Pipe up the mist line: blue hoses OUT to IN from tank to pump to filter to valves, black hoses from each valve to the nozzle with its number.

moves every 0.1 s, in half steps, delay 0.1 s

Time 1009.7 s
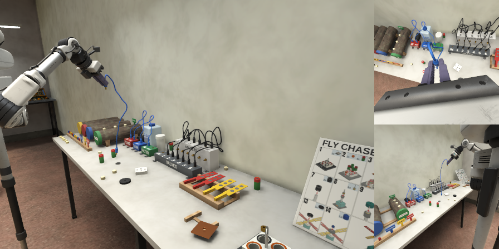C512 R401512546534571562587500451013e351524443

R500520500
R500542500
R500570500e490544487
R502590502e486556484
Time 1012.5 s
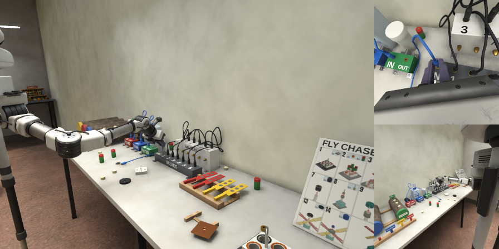C512 R461602585535571562587500451013e381566480

hold
R498510502502500500500
R497520506
R496524504502500502500
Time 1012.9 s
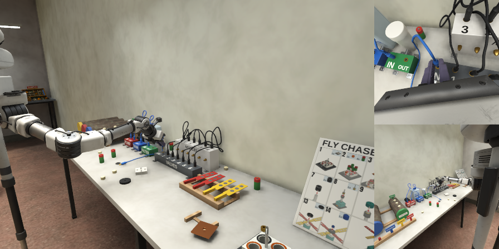C512 R461604585535570562587500451013e381568481

R498518502
R500514500
R500512500
R500512500
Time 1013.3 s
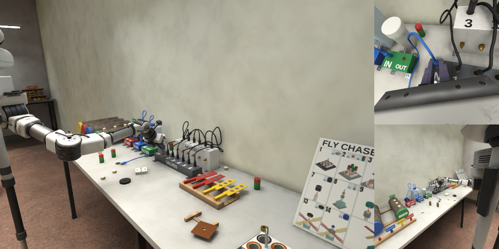C512 R461607586534570563587501451013e380570481

R500510500
R500510500
R500510500
R500512500498500500500
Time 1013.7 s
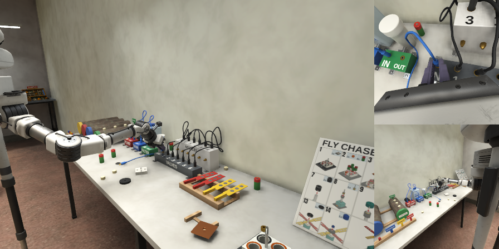C512 R461608586534570563587501451013e380571481

hold
hold
R500520500496500502500
R500532500494500503500
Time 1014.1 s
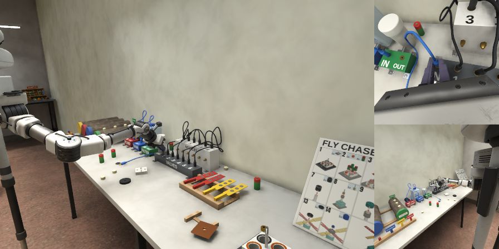C512 R461609586534570563587500451013e380571481

R498542500493500505500
R498546500e505502509
R498552498493500507500
R500556498491500507500
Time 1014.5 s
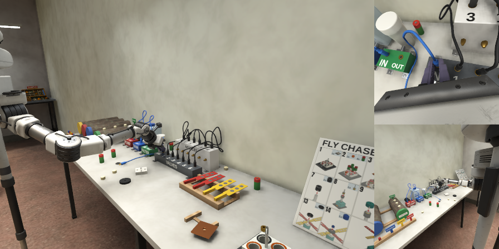C512 R461610586535569563587500451013e380571481

R500556500
R498552500
R498532500493500505500
R500516500495500505500
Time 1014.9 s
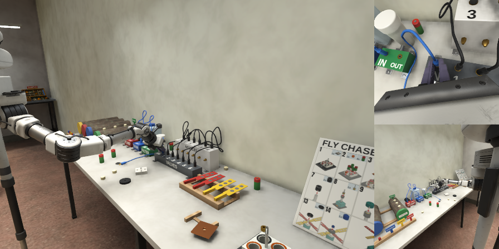C512 R461611586535570563587500451013e380571481

R500506500496500502500
R500498500498500502500
R500496500
hold
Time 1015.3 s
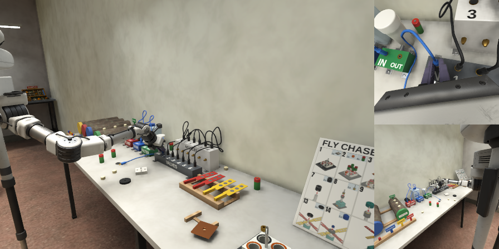C512 R461611586534571562587501451013e380571481

hold
R500496500500500500516
R500498500
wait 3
R500494498502500500520
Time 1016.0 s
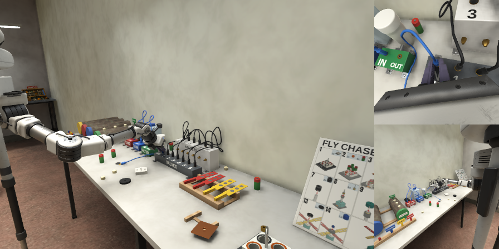C512 R461611586534571562587501451018e380571482

R493486489
R485474476498500500500
R474460465490502503500e494466464
R467454460483506508500e500446466
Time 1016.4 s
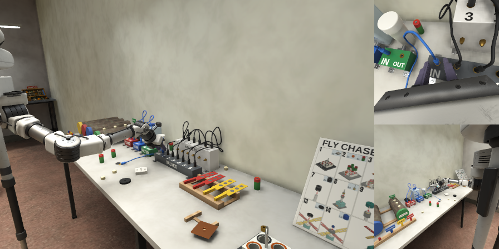C512 R459607583534571561587500451033e379568477

R462462468478508515500
R463476480472510517500
R463488492470512520500
R463494496468512522500
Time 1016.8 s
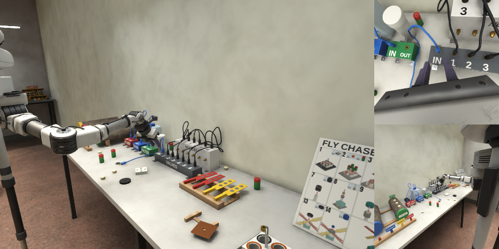C512 R451600577530583546584500446033e382556476

R464498498470512522500
R464500500470512522500
R464500500471512524500e524456548
R464500502471512524500e522460552
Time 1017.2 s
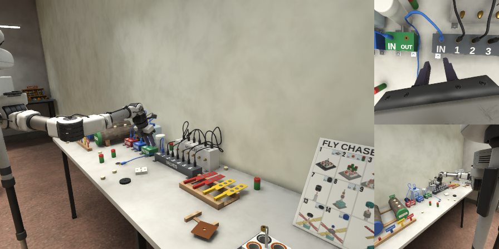C512 R444600576520595525579500439033e387547485

R464500502473512523500e520468554
R462502502473512523500e519476556
R462502500473512525500e517480556
R462502500473512525500
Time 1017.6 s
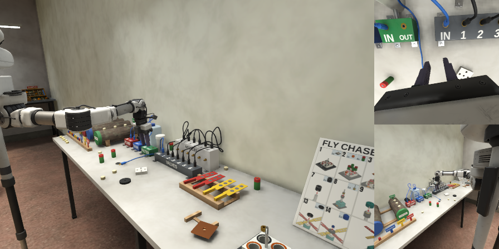C512 R436600577505600505574500432033e391542495

R464500500475512527500
R464502502475512527500
R464504502475512527500
R462504500475512527500
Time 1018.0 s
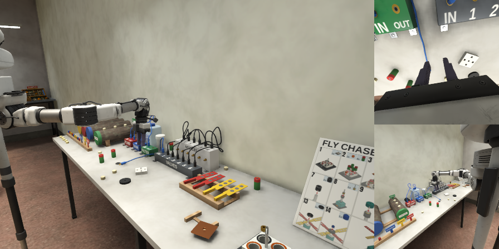C512 R429600577486598488567500426033e393541507

R462506500477512527500
R462508500477512529500
R460514499479512527500
R458518499481510524500
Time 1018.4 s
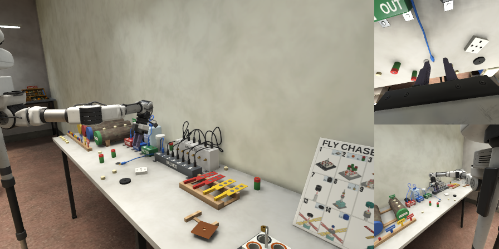C512 R421601577466590474561500421033e393544516

R461526496488506518500
R470530497493504509500
R483522496
R494510499
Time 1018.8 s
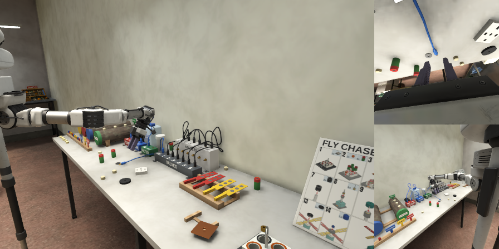C512 R414606576456584469557500418033e393549518

hold
hold
hold
R487516489498496504496e502498496
R473534479495492509500e499494488
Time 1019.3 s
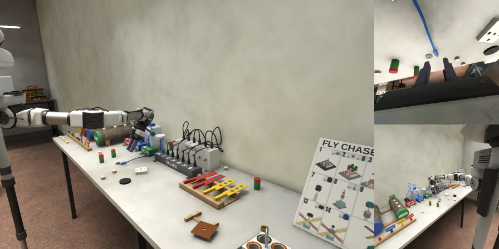C512 R414607576456584469557500418033e393549517

R465550472491490511500e499492494
R467554476491490511500e501490506
R476552483493492509500e499490510
R487544489e502492514
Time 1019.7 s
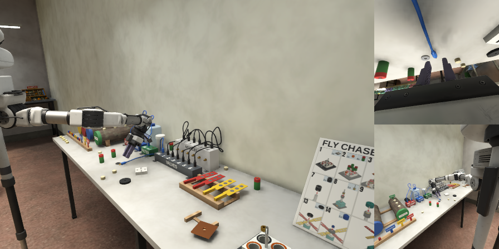C512 R407617571452579461563500422029e393547517

R496530496e501490512
R498520498e501494508
R500510500e501496506
hold
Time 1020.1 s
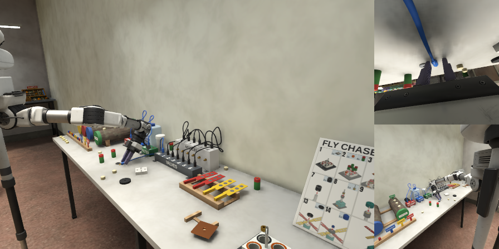C512 R406623570452578460563500423029e393546519

hold
R500500500500500500472
hold
hold
hold
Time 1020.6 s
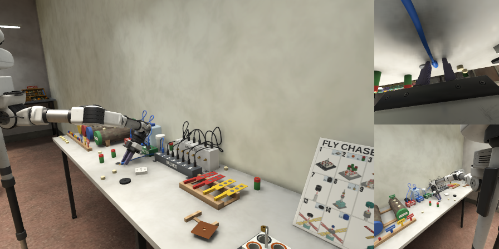C512 R406623570452578460563500423025e393546519

hold
hold
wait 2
R500480500
R500458502
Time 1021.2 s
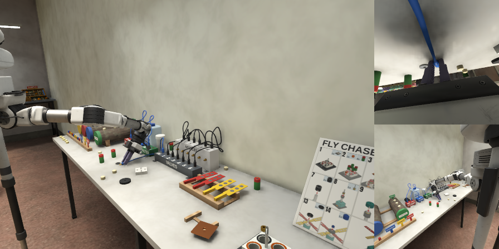C512 R406622570452578460563500423013e393545519

R505430505504500496500
R507416509509500491500e499440476
R513416511516500482500
R514428515521502475500
